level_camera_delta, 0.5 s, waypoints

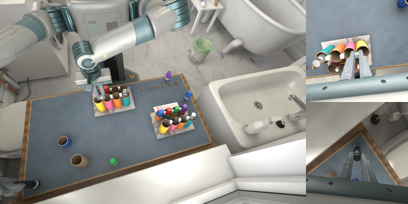R -414 642 -12, 0 100 0, -88 0 48, 21. L -181 627 356, -1 100 -1, -96 -1 -27, 11. Base. Camera 778, 10 88 47, 99 -11 0

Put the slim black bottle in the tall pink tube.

R526459533500498500491 L503513500501500499513 B500500500
